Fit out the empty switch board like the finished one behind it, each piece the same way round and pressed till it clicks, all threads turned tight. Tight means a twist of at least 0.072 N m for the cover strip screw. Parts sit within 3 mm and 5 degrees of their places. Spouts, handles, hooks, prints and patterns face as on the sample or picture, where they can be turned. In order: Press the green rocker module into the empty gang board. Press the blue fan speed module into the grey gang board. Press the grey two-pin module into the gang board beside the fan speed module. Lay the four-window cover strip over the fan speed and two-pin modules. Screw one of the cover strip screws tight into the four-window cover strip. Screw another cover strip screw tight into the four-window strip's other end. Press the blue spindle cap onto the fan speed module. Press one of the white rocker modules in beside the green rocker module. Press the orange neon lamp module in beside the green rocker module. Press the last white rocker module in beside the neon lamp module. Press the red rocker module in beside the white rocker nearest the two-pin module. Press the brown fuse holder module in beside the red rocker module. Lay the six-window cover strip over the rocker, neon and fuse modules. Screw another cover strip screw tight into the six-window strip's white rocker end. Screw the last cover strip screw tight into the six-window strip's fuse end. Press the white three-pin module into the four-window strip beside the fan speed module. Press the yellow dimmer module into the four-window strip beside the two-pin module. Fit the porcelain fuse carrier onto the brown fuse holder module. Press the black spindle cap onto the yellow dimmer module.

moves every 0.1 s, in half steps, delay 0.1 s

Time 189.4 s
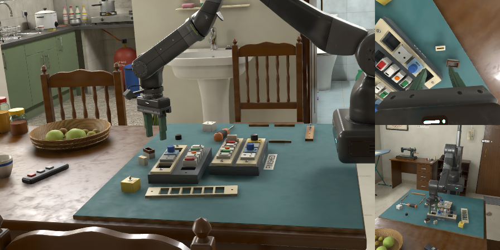C515 R469617659500600499434501575056e535498626

R471534541502520501500
R486528520502510501500
R495514506500504500500
R499504502
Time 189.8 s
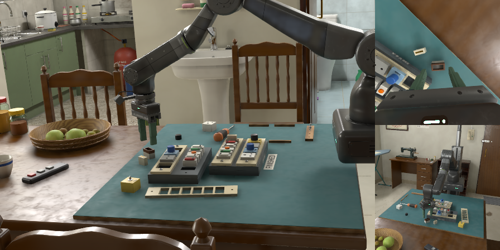C515 R463623667500600500445500584056e530510632

R501500498
hold
hold
hold
R501510498
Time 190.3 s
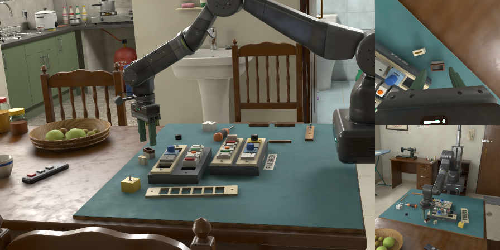C515 R463624667500600499445501584056e530511632

R502524501
R502532501
R501530498502502501500
R501520498
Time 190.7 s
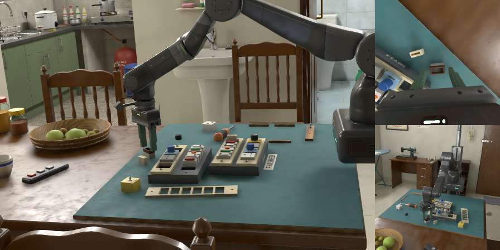C515 R462629667500600500445501584056e528514632

R501510498500500500500
hold
R501500498
hold
hold
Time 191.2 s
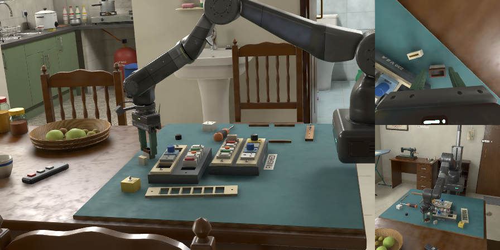C515 R463631667500600500446500584056e528516632

R503498500500500500460
R503498500500500500460
R500498500500500500460
hold
R501498498500500500461
hold
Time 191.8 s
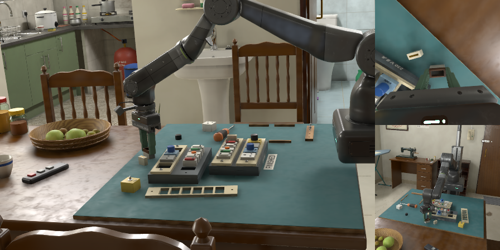C515 R462631667500600500446501584039e528517632

hold
R503492500
R503482500
R503460497
R506440490500496500500
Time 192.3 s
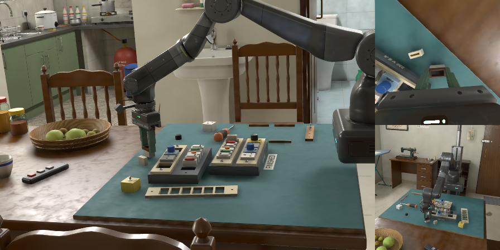C515 R463629667500600500446500584039e528515632

R520428467500486500500
R535430443500476500500
R551448415500464500500
R564470397500454500500
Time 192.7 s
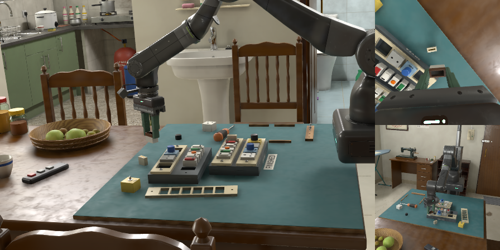C515 R468615659500600500435500576039e533502628

R570486386500450500500
R570494386500450500500
R569498388500452500500
R565500393498454499500
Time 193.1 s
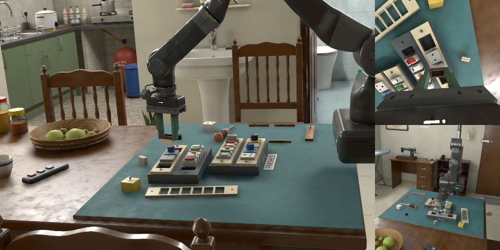C515 R483612635499600500412499548039e541486615

R555506410498460499500
R543516431500470500500
R529534457500482500500
R517548477498490499500
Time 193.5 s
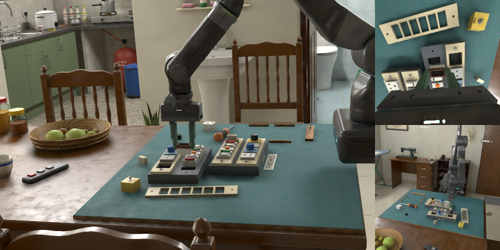C515 R493615617500600500403500523039e545480603

R508542491
R503524500
hold
R502500501
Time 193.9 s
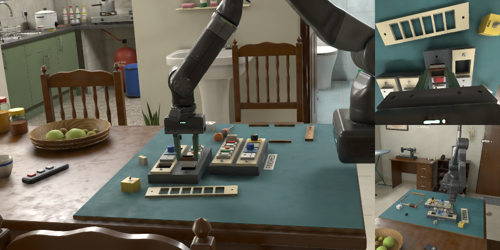C515 R495623615500600500402500520039e541485601

hold
hold
R502502501
R500506500
R501510498
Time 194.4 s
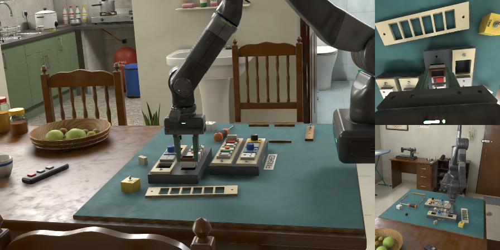C515 R495623615500600500402500520039e541485601

R503512500
R503514500
R502514501
R502518501
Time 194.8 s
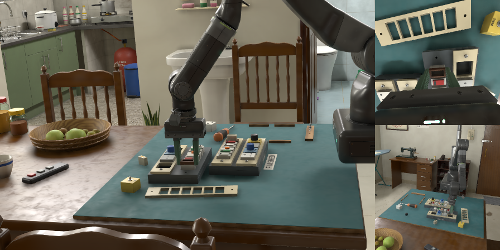C515 R495626615500600500402500520039e540487601

R502522501
R503524500
R503526500
R503522500
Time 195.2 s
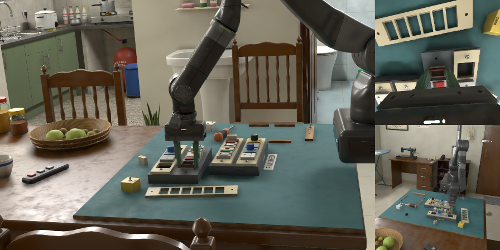C515 R495627615500600500402500520039e538489601

hold
R503516500
R503510500
R503506500
R503502500
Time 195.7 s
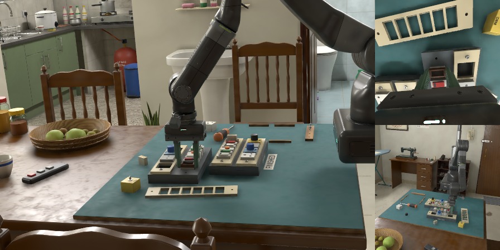C515 R495627615500600500402500520039e539489601

hold
hold
R502500501499500502524
hold
hold
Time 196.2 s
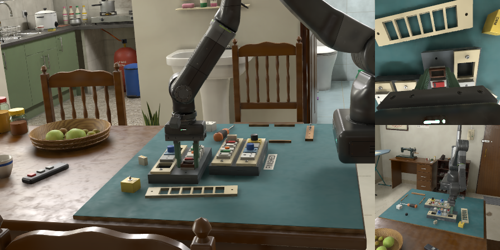C515 R495627615500600500402500520039e539488601

hold
R503500500
hold
R501496498
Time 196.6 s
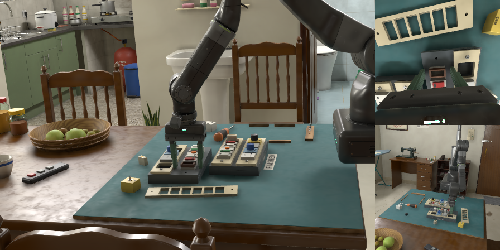C515 R495628615500600499402500520063e539489601

R501490498
R501476498500504500500
R502462494500510500500
R503460484500524500500
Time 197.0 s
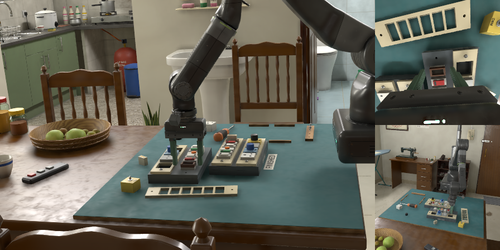C515 R495624615500600499402500522063e540487601

R503470471500542500500
R502482460500556500500
R503492453501564498500
R505498451501566498500
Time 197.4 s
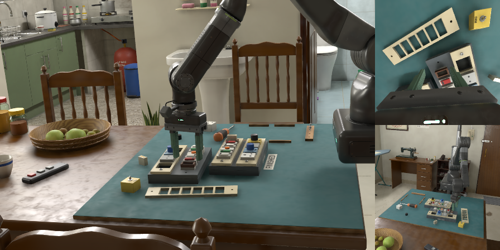C515 R495619608500600500415500553063e544482598

R503500453500568500500
R505500454499570502500
R506500453500570500500
R505498454500568500500
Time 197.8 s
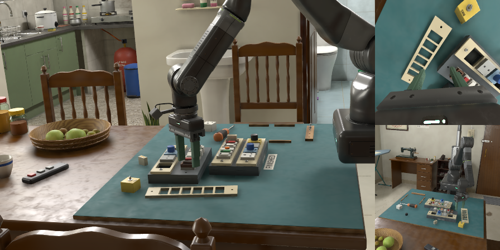C515 R496619598500600500452500588063e545482591

R503498453500566500500
R504504459500560500500
R504514467500550500500
R503520479499534502500
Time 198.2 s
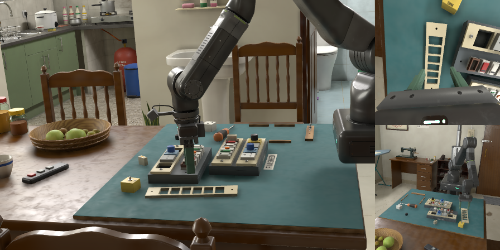C515 R496620588500600501497499600063e546482584

R502520488499520502500
R501512496
hold
hold
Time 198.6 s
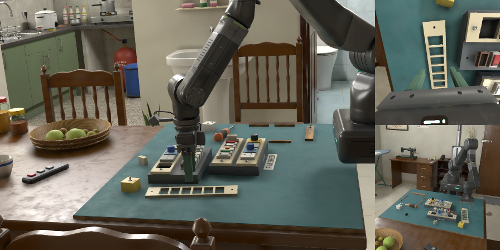C515 R496624586500600500510500600063e544485582

hold
R502518501500502500511
R502538501
R502548501
R502544501
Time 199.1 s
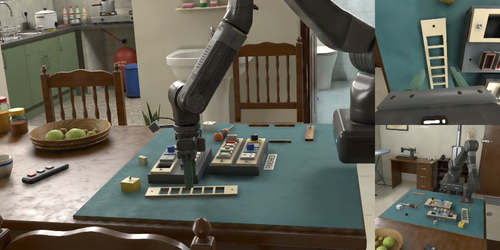C515 R496629586500600500510500599063e542488581

R502532501
R503516500
R503504500
hold
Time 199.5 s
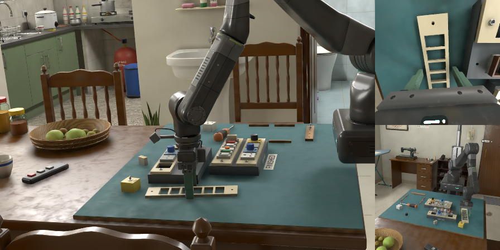C515 R496635585500600500510500599074e538494580

hold
R502498501500500500460
R502498501500500500460
R502498501500500500460
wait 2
R502500501500500500460
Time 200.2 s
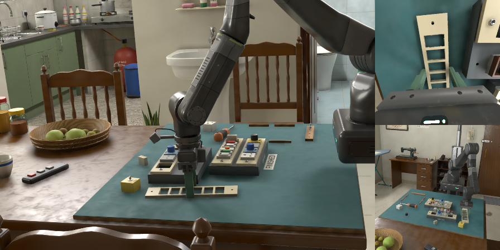C515 R496635585500600501510499599057e538494580

R502500501500500500490
R502500501500500500490
R502496501500500500490
R502490504500498500500
R503472515499488502500
R504448535499470502500
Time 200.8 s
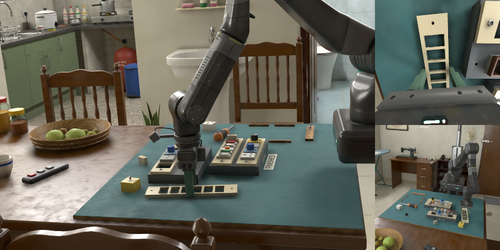C515 R496634586500600501509499600057e539493580

R505434556500452500500
R506432573501436498500
R507446585500428500500
R506468586500426500500
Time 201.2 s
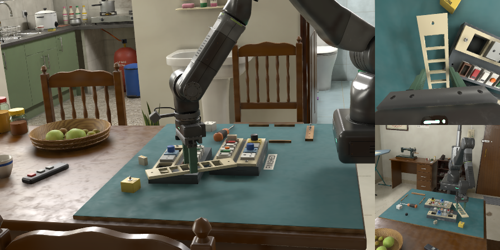C515 R497621599500600500470500595057e544484589

R506486586501424498500
R506494586500424500500
R507498585500424500500
R507498582502426501500
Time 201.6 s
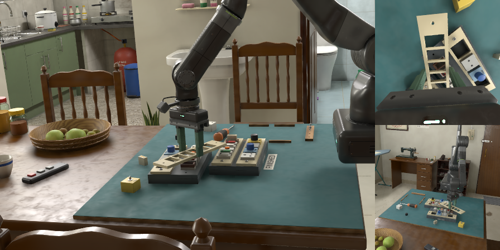C515 R498618617500600499424501565057e545481601

R506504573502434501500
R505512559500448500500
R503518539500464500500
R503520518500480500500
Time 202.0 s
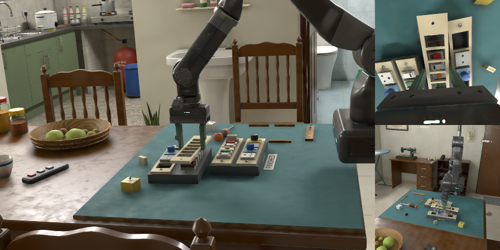C515 R498620632500600499403500525057e544482611

R503514505
hold
hold
hold
R500502500
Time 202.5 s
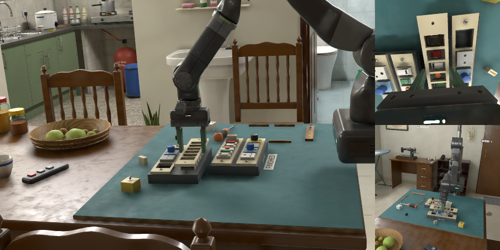C515 R498622633500600500402500520057e542485613

R500504500
R502508501
R503508500
R503506500
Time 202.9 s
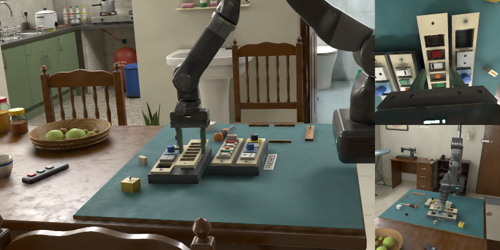C515 R498624633500600500402500520057e541485613

hold
hold
hold
R500504500
R501510498
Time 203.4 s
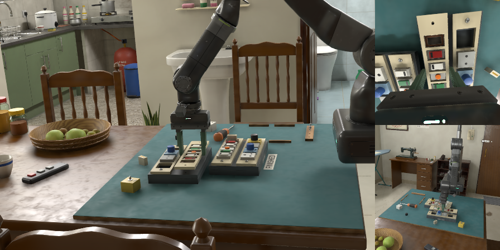C515 R498625633500600500402500520057e541486613

R501512498
R503510500
R502508501
R502506501
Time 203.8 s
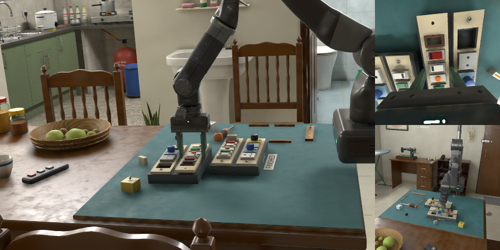C515 R498627633500600500402500520057e539488613

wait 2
R501500498
hold
R503500500500500500510
R503500500500500500507
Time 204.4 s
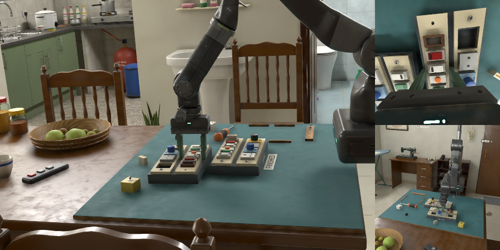C515 R498628633500600500402500520057e539489613

hold
hold
hold
R501492498
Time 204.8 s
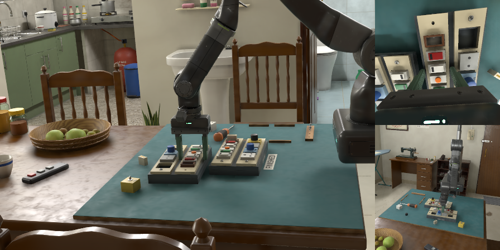C515 R498628633500600500402500520064e539489613

R503484500
R509466505
R518450513500498500500
R542450528
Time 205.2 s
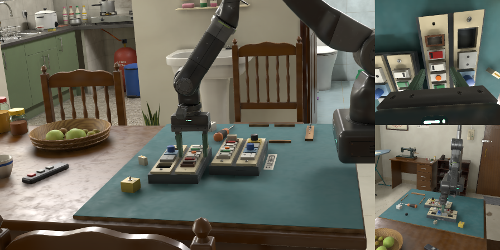C515 R499625634500600500402500520064e541486613

R567462544500496500500
R587478561500496500500
R599490569500496500500
R605498571500494500500
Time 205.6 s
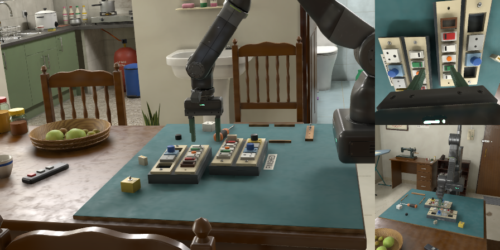C515 R511617643500600500402500518064e550477619

R605498571500494500500
R605500571501494498500
R605500571501494498500
R605500571
